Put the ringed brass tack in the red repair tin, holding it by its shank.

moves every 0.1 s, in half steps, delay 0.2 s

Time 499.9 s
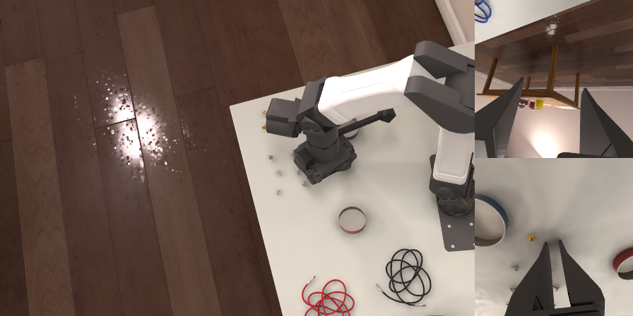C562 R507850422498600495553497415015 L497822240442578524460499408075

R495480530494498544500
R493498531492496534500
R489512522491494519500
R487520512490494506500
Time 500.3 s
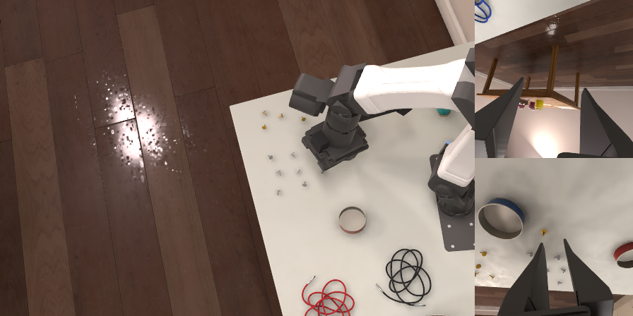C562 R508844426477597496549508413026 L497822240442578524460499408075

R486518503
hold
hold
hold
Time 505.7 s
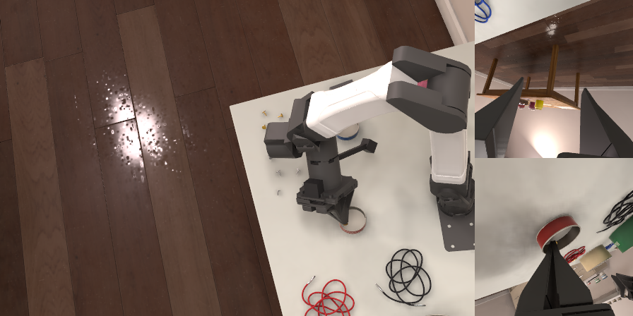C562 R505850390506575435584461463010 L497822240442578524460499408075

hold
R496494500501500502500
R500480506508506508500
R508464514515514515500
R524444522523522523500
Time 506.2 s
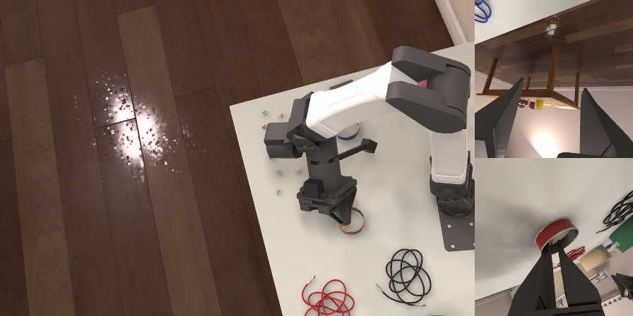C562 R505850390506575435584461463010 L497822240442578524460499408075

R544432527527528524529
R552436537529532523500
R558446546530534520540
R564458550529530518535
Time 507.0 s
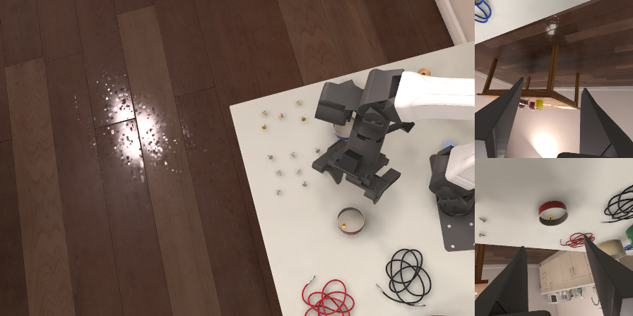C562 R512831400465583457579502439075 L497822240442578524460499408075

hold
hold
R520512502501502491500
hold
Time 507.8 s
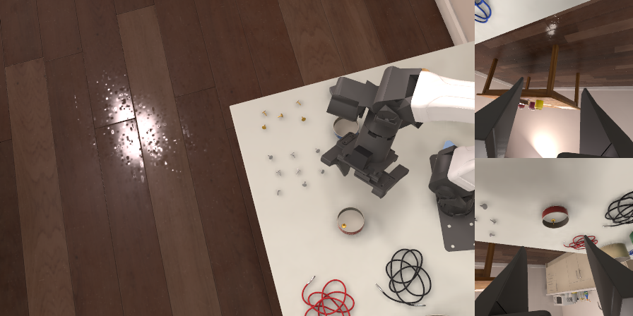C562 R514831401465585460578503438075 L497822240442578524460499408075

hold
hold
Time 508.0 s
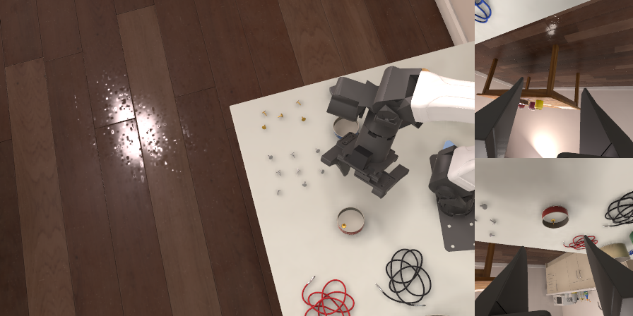C562 R514831401465585460578503438075 L497822240442578524460499408075

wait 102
R515510500
hold
hold
hold
hold
hold
hold
hold
hold
hold
hold
hold
hold
hold
hold
hold
hold
hold
hold
hold
hold
hold
hold
hold
hold
hold
hold
hold
hold
hold
hold
hold
hold
hold
hold
hold
hold
hold
hold
done
